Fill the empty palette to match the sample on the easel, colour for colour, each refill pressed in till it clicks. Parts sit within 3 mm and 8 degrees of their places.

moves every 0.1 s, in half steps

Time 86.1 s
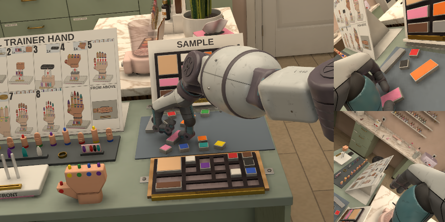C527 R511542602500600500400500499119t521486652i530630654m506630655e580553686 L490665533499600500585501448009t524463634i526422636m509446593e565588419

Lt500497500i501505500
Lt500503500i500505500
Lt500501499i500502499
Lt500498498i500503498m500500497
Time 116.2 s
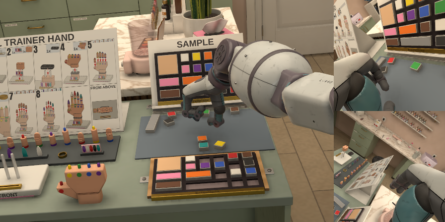C527 R511542602501600500400501499119t521486652i530630654m506630655e580553686 L510659540497600504582504443013t524465633i526418635m509446592e571593412

L512500577497462501500e450534581
L510502576496462498500e448534589
L510502576496462498500e449534596
L508502571496462498500e456530596
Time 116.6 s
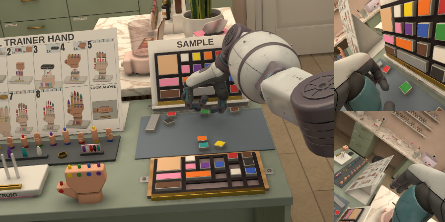C527 R511543602501600500400501499119t521486652i530630654m506630655e580553686 L512659557498600502595503468013t524465633i526418635m509446592e561600430

L508504562496464498500e463526591
L507508544496470498500
L504510526496476498500
L500504511498486499500
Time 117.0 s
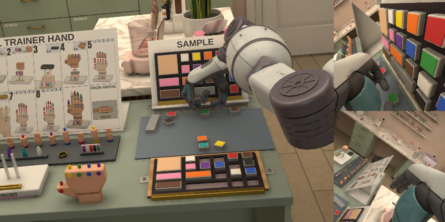C527 R511542602500600500400500499119t521486652i530630654m506630655e580553686 L513660565500600501599500488013t524465633i526418635m509446592e555606446

hold
L502502501
hold
hold
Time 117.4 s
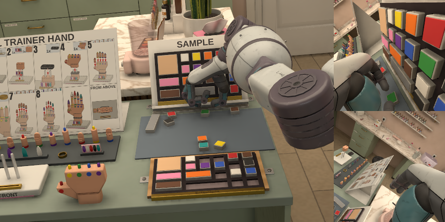C527 R511542602500600500400500499119t521486652i530630654m506630655e580553686 L513661565500600500599500489013t524465633i526418635m509446592e555606447

hold
L494512499
L489522500
L491522500
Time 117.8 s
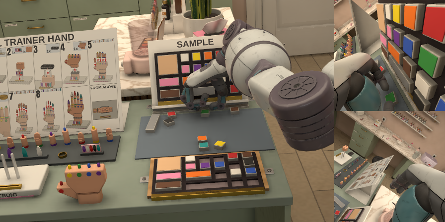C527 R511542602500600500400500499119t521486652i530630654m506630655e580553686 L512664565500600500599500489013t524465633i526418635m509446592e555607447

L497514501
L500508500
hold
hold
Lt500499500i500502500
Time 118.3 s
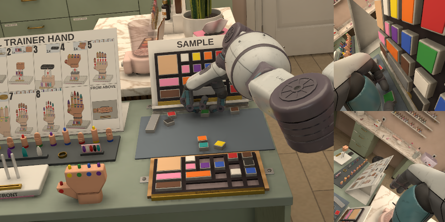C527 R511542602500600500400500499119t521486652i530630654m506630655e580553686 L512665565500600500599500489013t524465633i526418635m509446592e556608447

Lt500496500i500505500
hold
Lt500496500i501505500
Li501505500
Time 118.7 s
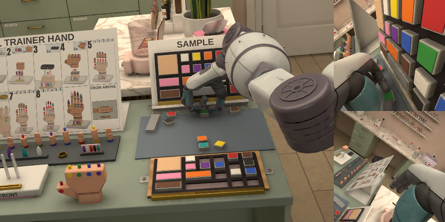C527 R511542602500600500400500499119t521486652i530630654m506630655e580553686 L512665565500600500599500489007t524462633i526423635m509446592e556608447

Lt500502499i500501499
Lt500500498i500502498m500500497
Lm500501496
L500498500t500497499i500503499
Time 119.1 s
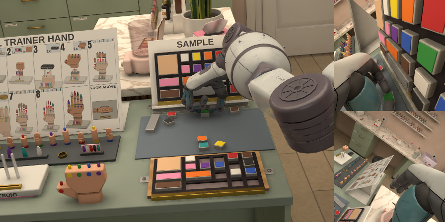C527 R511542602500600500400500499119t521486652i530630654m506630655e580553686 L512665565500600500599500489008t524463633i526424635m509446590e556608447

L500492500m500500496
L500484500500502500500m500500496
L501472494500510500500e498476484
L503464484500518500500t501497499m500499497e502466466
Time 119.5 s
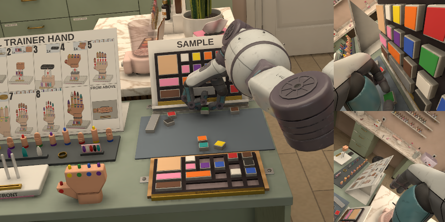C527 R511542602500600500400500499119t521486652i530630654m506630655e580553686 L512662565499600500599501486008t524463633i526424635m509447585e555606446

L506470466500526500500e514468443
L509484449500532500500e526472424
L510490437503536499500e537472411
L511494429503538499500e545472406
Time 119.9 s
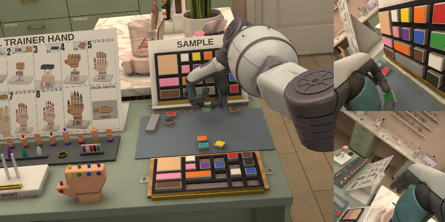C527 R511542602500600500400500499119t521486652i530630654m506630655e580553686 L514657555499600500593501463008t524463633i526424635m509445584e560599431

L513498425501538498500e549470408
L513498425501536498500e551466413
L512500427502536496500e552464420
L512498427501538498500
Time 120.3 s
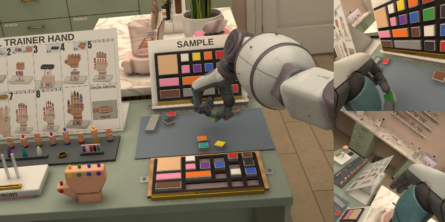C527 R511542602500600500400500499119t521486652i530630654m506630655e580553686 L517657539499600500579500439008t524463633i526424635m509445584e571592413

L510498426501538498500
L513504425501536498500
L510500426501536498500
L510500426501536498500
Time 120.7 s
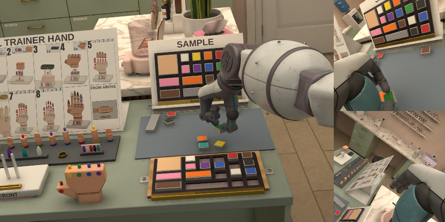C527 R511542602500600500400500499119t521486652i530630654m506630655e580553686 L519657523499600500559500419008t524463633i526424635m509445584e582585400

L510502426502536496500e545468456
L512504427502538496500
L510504426501538498500
L512506427499536497500
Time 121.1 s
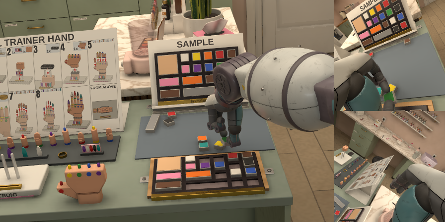C527 R511542602500600500400500499119t521486652i530630654m506630655e580553686 L522657508499600500534501406008t524463633i526424635m509445584e592581391

L510508432499536497500
L510514443499536497500
L506524461499530497500e506506496
L504530476498522499500e497506503
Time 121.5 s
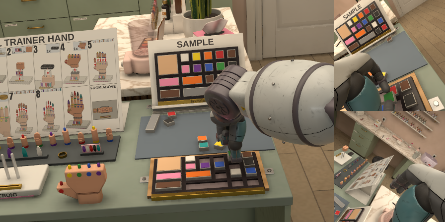C527 R511542602500600500400500499119t521486652i530630654m506630655e580553686 L524660495499600500510500400008t524463633i526424635m509445584e596582388

L502522490498514499500
hold
L500500500
hold
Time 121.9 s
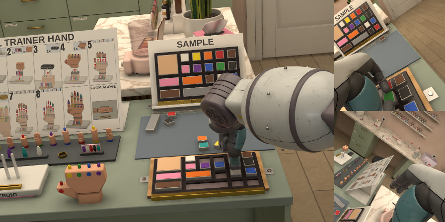C527 R511542602500600500400500499119t521486652i530630654m506630655e580553686 L525663494500600499504499400008t524463633i526424635m509445584e596583389

hold
L500502500
L501504498
L501506498
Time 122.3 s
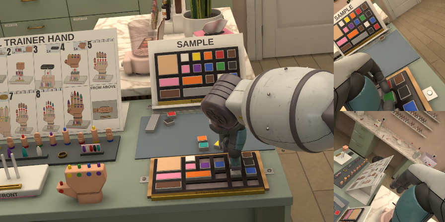C527 R511542602500600500400500499119t521486652i530630654m506630655e580553686 L525663494500600499504499400008t524463633i526424635m509445584e596583388

L500506500t500498499i500502499
Lt500499500i500501500
L500502500t500501500i500499500
hold
